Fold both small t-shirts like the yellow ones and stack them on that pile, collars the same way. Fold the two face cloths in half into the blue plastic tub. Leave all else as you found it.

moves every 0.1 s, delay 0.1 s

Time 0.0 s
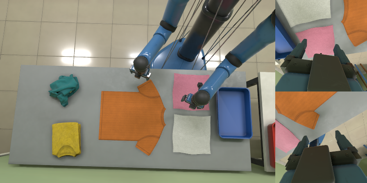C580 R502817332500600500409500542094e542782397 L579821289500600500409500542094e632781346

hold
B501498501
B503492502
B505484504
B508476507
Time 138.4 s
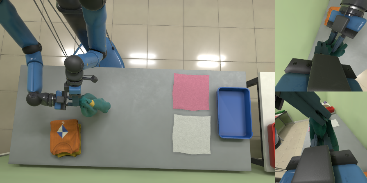C580 R428774285598521496496500400020e351783361 L423758280485576436481561577005e443782356

hold
R500500500500500500490
hold
hold
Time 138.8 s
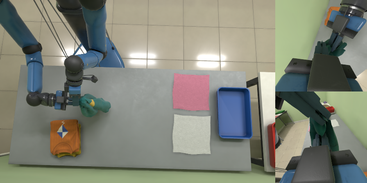C580 R428774285598521496496500400010e351783361 L423758280485576436481561577005e443782356

R500499501
R500499501500500500495
R500500500500500500495
R500500500
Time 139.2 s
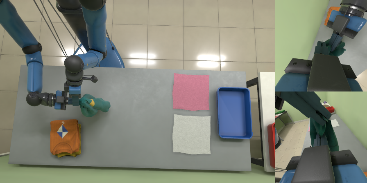C580 R428774285598521496496500400005e351783361 L423758280485576436481561577005e443782356

hold
hold
R500500501500500500490
hold
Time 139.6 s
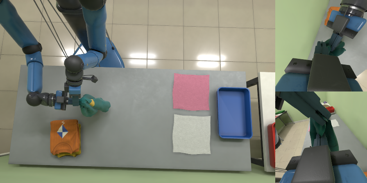C580 R428774285598521496496500400005e351783361 L423758280485576436481561577005e443782356

hold
R500499500
hold
hold
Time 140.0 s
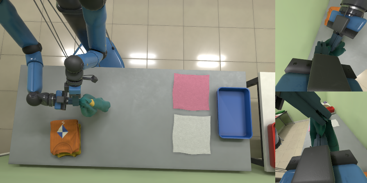C580 R428774285598521496496500400005e351783362 L423758280485576436481561577005e443782356

hold
hold
hold
hold
R500500500
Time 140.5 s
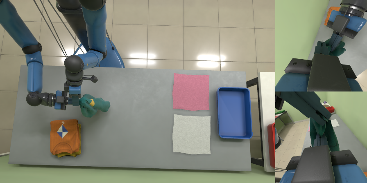C580 R428774285598521496496500400005e351783361 L423758280485576436481561577005e443782356

hold
hold
hold
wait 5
R498499500 L500500501499500500540
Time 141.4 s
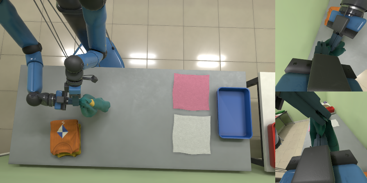C580 R428774285598521496496500400005e351783361 L423758280485576436481561577005e443782356

R497498500
R496497500500500501500 L500499500500500500500
R496496500 L500499500
R495496500500500501500
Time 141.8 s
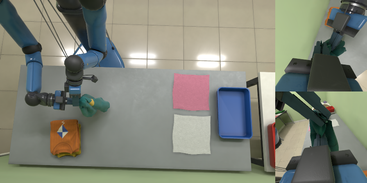C580 R426773285597522496496500400005e350783361 L423758280485575436481562576016e443783356

R495497500
R496497500500500501500
R496497500
R496497500
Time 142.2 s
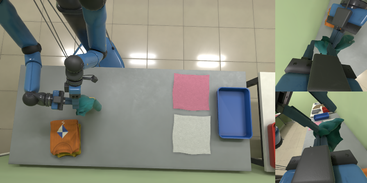C580 R424772284597523496496500400005e350783361 L423758280485575436481562576045e443782356

R496497500500500501500
hold
hold
hold
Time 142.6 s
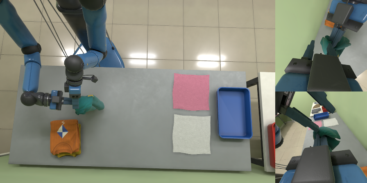C580 R423771284597524496496500400005e350783360 L423758280485575436481562576045e443782356

hold
hold
hold
hold
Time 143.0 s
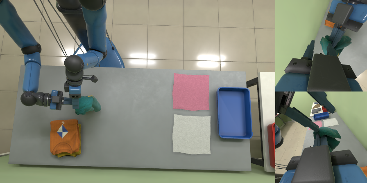C580 R423771284597524496496500400005e350783360 L423758280485575436481562576045e443782356

hold
hold
hold
hold
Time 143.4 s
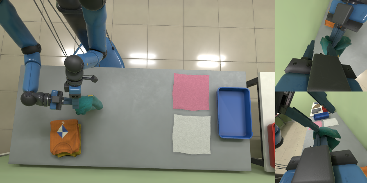C580 R423771284597524496496500400005e350783360 L423758280485575436481562576045e443782356

hold
R493498501499501501500 L505500499499501501500
R486496503498502503500 L510500498498503503504
R482494504498502504500 L513501499498504504500
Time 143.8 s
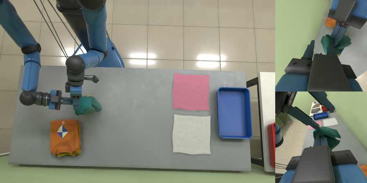C580 R421771285597526495495499400005e349783361 L424758279483574435481562576045e444783357

R481493504498502505500 L515503498497504504506
R481492505498502506500 L516505498498505505500
R483491505497502506500 L517508499499505507503
R485490504497502507500 L518512500500506509500
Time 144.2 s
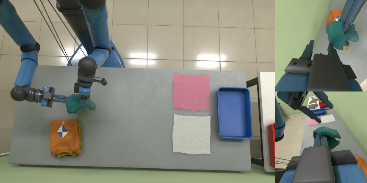C580 R412767287593534490491494401005e347784363 L432760278471570435482563576054e451785362

R486488504496503507500 L519517502502507510504
R487486504496503508500 L520523503504508511500
R488486504496503508500 L520528505506509512500
R490486503496503508500 L517531506506509512500
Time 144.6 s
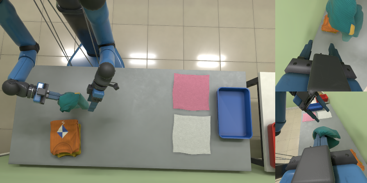C580 R406762288589543484488488401005e347784362 L440769279455568442481556580058e454786368

R492487503497503507500 L512532506506509512500
R495489503497503507500 L506533507506509512500
R497491502497502506500 L502532508506507512503
R497492502497502505500 L501532508505506512500
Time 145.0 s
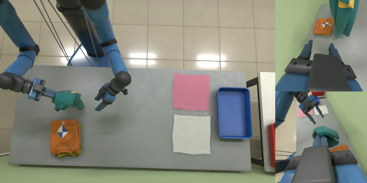C580 R403757290583552478485482403005e347783360 L444783282435562456483545588058e456786372

R498492502497502505500 L500532509504506511500
R499493502498502505500 L499530509504506509500
R499494502498502505500 L499528508503505508500
R499495501498501504500 L499526508503504508500
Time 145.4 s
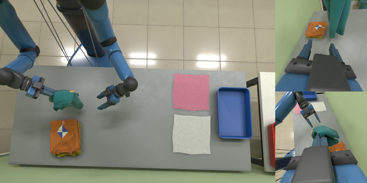C580 R402754290578557474484478404005e348782357 L444797286422552466485537592061e456787375

R499497501498501503500 L499524508503503507500
R500497501 L498521507503503506500
R500498501499501501500 L498516506502502504500
L499509503501501502500
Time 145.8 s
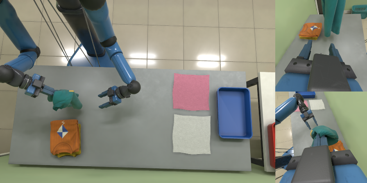C580 R402753291575559471484475405005e349781356 L443807289415545472485531594061e456787376

R500499500500500501500 L500503501
hold
hold
hold
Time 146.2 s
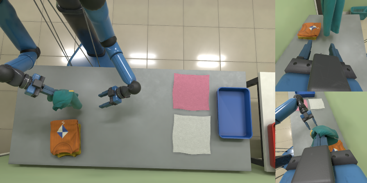C580 R402753291574560471484475405005e350781355 L443809289415544473486530594061e456787376

hold
hold
hold
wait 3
R500500500498499501500 L500498500
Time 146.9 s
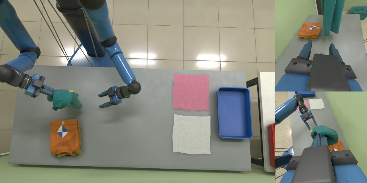C580 R402753291574560471484474405005e350781355 L443809289415544473486530594061e456787376

R500500500496499502500 L500497500
R500499499496498503500 L499497499
R499499499495498504500 L499497499
R499500498495498504500 L499496499
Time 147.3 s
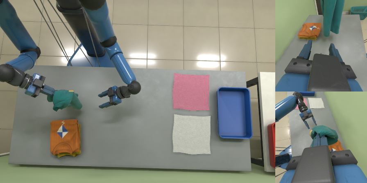C580 R402753290573561470486470406005e350781355 L443808289415544473486530594061e456787376

R500500499495498504500 L499496499
R500499499494497505500 L499496499499500500500
R500499498493497505500 L499495499499500501497
R500499498493497505500 L499494499
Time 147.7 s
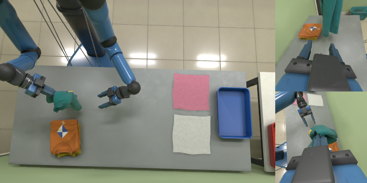C580 R402753290570564468492462408005e351780354 L443806289415544472485531594061e456787375

R500499498493497506500 L499494498
R500500498492496507500 L499494498
R500499498492496507500 L499494498
R500499498492496507500 L499494499499500500500
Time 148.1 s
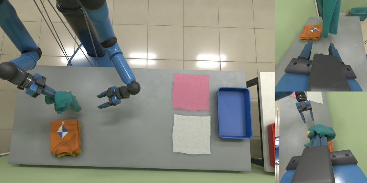C580 R402753289566566464501451413005e352780353 L442804288414543472485531594058e456787375

R500500497492496507500 L499494499
R500500497491496508500 L499493498
R500499498491495508500 L499492498
R499499498492495508500 L499493498499499501500
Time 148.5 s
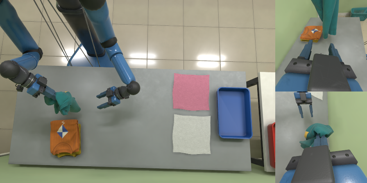C580 R402752287561568459512442420005e354780353 L442801287414543472485532594058e456787374

R499499497492495509500 L498493498499499501497
R500499497491495510500 L498493498
R500500497491495509500 L499492498
R500500497491494509500 L499492498
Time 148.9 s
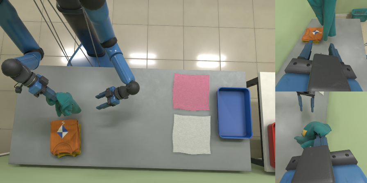C580 R402752286554571454529434431005e357779352 L441797286414542471484532593055e457786374

R500499497492494510500 L499493498499500500500
R500499497492495510500 L498493498
R500500497492495510500 L498492498
R500499497492494510500 L499492498499500501500
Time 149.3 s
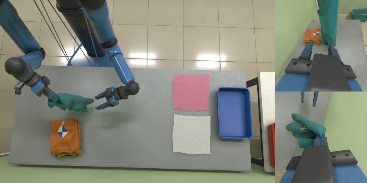C580 R402752285548572450542431441005e358778352 L441795285414542470484533593055e457786373

R500499497492494510500 L499492498
R500500497492494510500 L499492498
R500500497492495511500 L498493498500500500497
R500499498493495511500 L498493498500499500497
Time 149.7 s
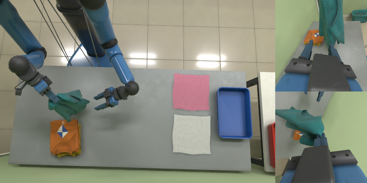C580 R402752283541573445558433454005e360778352 L440791284414541470484534593055e457786372

R500499498493494510500 L499492498499499501500
R500499497494494510500 L499493498
R499499497494495510500 L499493498
R500499498494495510500 L498493498
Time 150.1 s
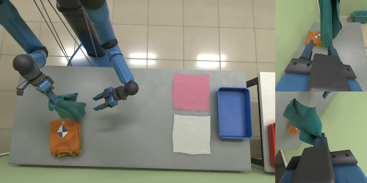C580 R402752282534573441572439466005e363778352 L440788283414540469483534592052e458786371

R500500498494495509500 L499494498
R500499497495496509500 L499494498
R500499498495496509500 L499494499499500500500
R500499498495496509500 L499494499
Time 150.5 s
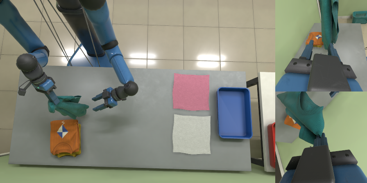C580 R402752280528573437582448476005e364778353 L439785282414540469483534592052e458786370

R499500498496496508500 L499494498
R500499498496496508500 L499494498
R500500498496496507500 L499495499
R500500498497497507500 L499496499499500501500
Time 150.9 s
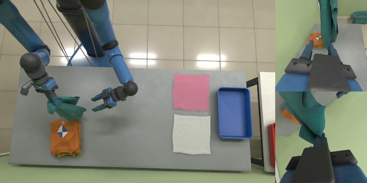C580 R402752280523572434589458485005e366778354 L439783281414540469483535592052e458786369

R500499499497497507500 L499496499
R500499499497497506500 L499496499
R500499499498498505500 L499496499
R500499499498498505500 L499497500
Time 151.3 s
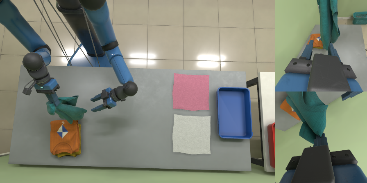C580 R402752279519571432594466491005e366778354 L438781281414539468482536592052e459786368

R499500499498498504500 L499497500
hold
L500499500
hold
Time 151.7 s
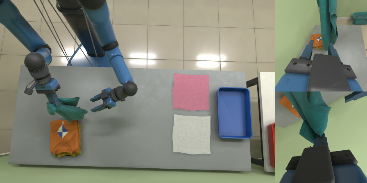C580 R402752278516570430596471494005e367778355 L438780281414539468482536592052e459785368

hold
hold
hold
hold
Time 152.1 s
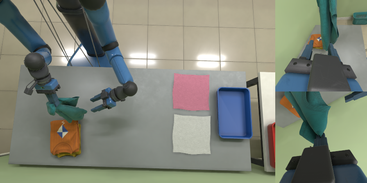C580 R402752278517570430595471494005e367778355 L438780280414539468482536592052e459785368

hold
hold
hold
hold
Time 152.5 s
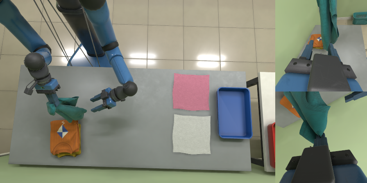C580 R402752278517570431595471494005e367778355 L438780280414539468482536592052e459785368

hold
hold
hold
hold
